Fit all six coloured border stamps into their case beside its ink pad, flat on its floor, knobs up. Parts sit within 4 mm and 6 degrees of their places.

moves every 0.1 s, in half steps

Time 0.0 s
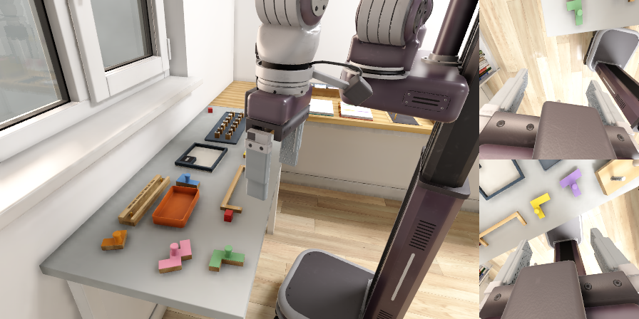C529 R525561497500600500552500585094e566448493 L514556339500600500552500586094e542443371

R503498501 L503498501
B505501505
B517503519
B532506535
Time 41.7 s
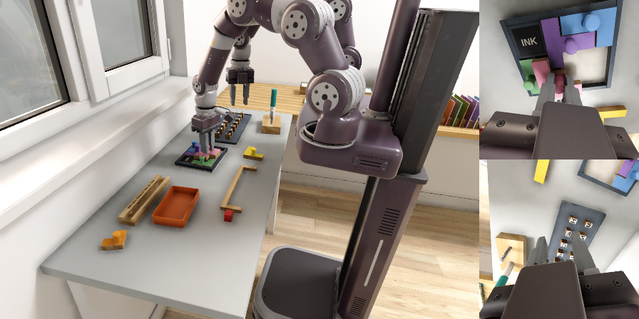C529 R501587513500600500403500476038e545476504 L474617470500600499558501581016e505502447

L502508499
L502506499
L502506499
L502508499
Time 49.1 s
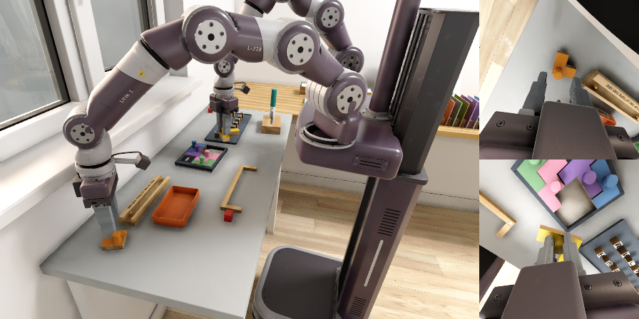C529 R487603483501600501434500575016e528490488 L431610370500600500478500598038e485512387

R437516508499562503500
R446516508501556502500
R459514506500542500500
R472510503499530503500
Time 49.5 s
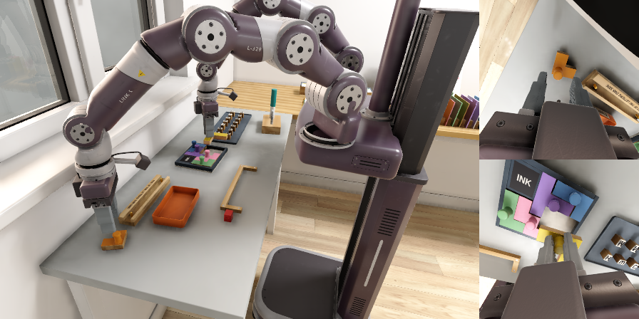C529 R474607485501600500470500595016e521499489 L431610370500600500478500598038e485512387

R485504502499516503500
hold
hold
hold
hold
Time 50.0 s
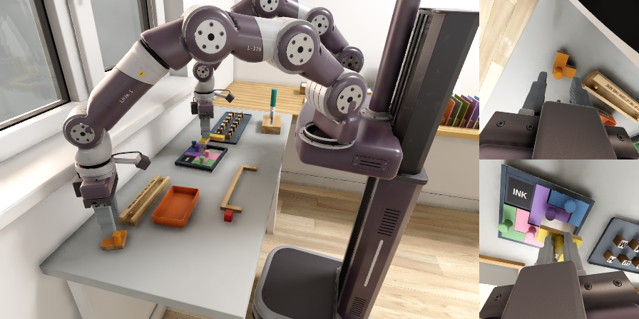C529 R472607485500600500477500597016e520500490 L431610370500600500478500598038e485512387

R503512501
R503526501500502500500
R501534502
R501536502
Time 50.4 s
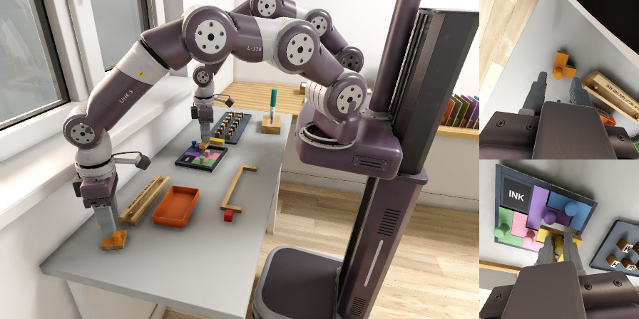C529 R472613485501600500478500598016e518504489 L431610370500600500478500598038e485512387

R503528501
R503518501
R503512501
R501510502
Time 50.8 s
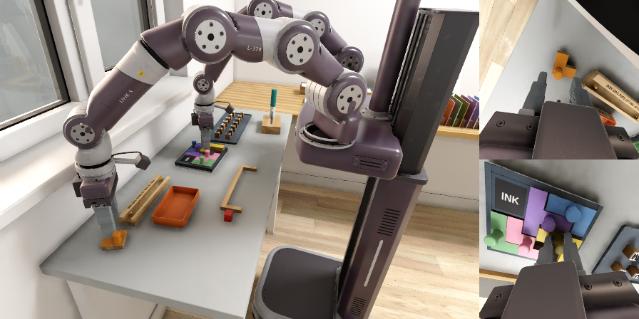C529 R472618485500600500478500598016e516507489 L431610370500600500478500598038e485512387

R502510503
R502510503
hold
hold
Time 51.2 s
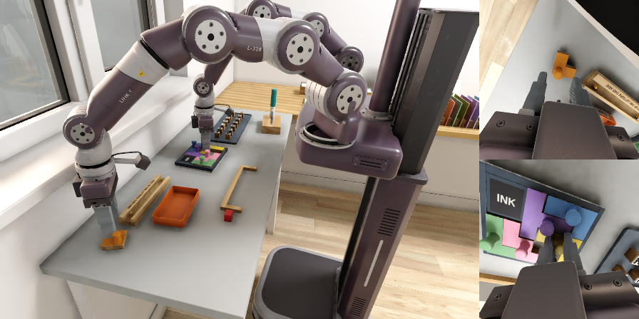C529 R472620485500600500478500598016e515509489 L431610370500600500478500598038e485512387

R503500501500500500522
hold
hold
hold
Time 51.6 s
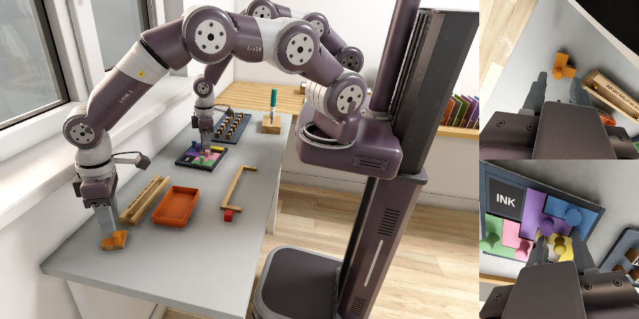C529 R472620485500600500478500598038e515509489 L431610370500600500478500598038e485512387

R501492502 L503500501
R501470502 L503518501
R502444503 L503538498
R508420516 L502546499
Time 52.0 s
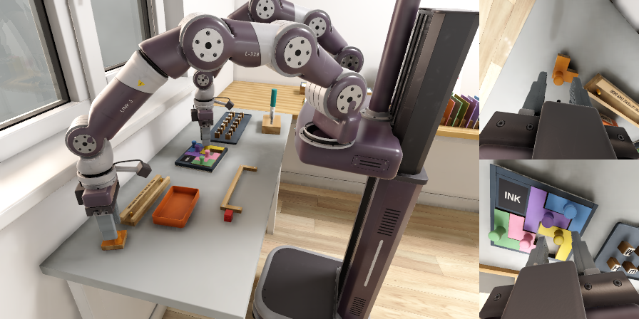C529 R472612486500600500478500598038e517504490 L431616370500600500478500598038e484515387

R513408532 L503542501
R520416556 L504528502
R527430578 L501516502
R530444590
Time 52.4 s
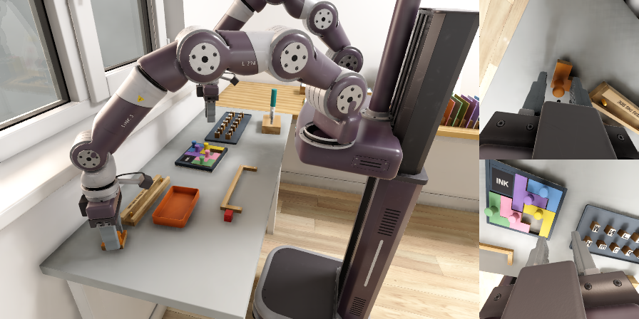C529 R476595499500600500478500598038e526491497 L431622370500600500478500598038e483520386

R531456596
R533466599
R533474599 L503498501
R532482598
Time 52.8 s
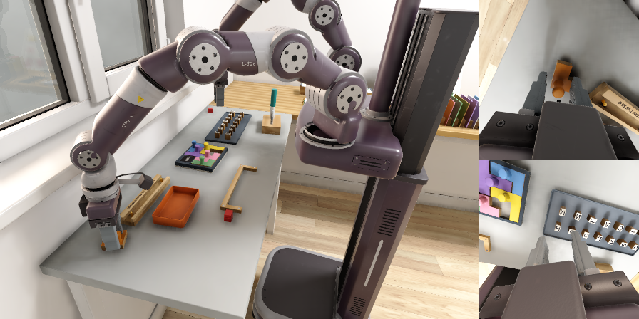C529 R483588520500600500478500598038e533485507 L431622370500600500478500598038e483520386

R530488590
R524494570
R517496551
R511498529
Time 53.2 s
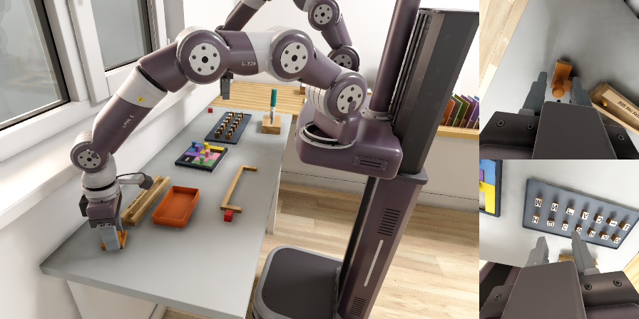C529 R487587534500600500478500598038e536484515 L431622370500600500478500598038e483520386

hold
hold
hold
hold
hold
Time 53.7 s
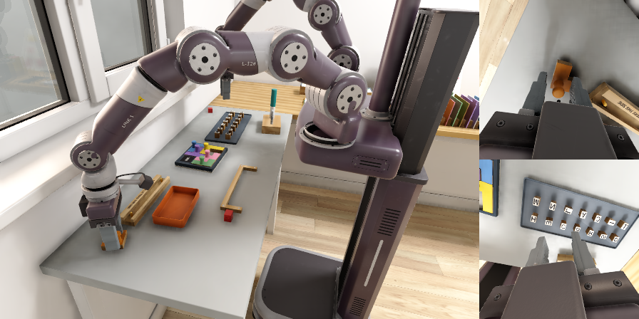C529 R487587534500600500478500598038e536484515 L431622370500600500478500598038e483520386

L504496502
hold
hold
hold
L501496502500498500462
